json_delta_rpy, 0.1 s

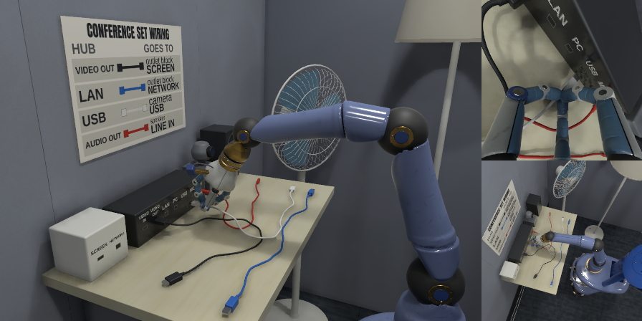R 624 20 41, 54 -4 -84, 32 -92 25, 1, tips 0 -9 133, 5 3 130, -8 6 134. Base. Camera 156 792 441, 40 -87 -30, -91 -42 0

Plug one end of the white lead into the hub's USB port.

{"arm": {"position": {"x": 1.0, "y": 0.4, "z": 0.6}, "rotation": {"roll": 0.5, "pitch": 0.3, "yaw": 0.0}, "grip": 0.00}}
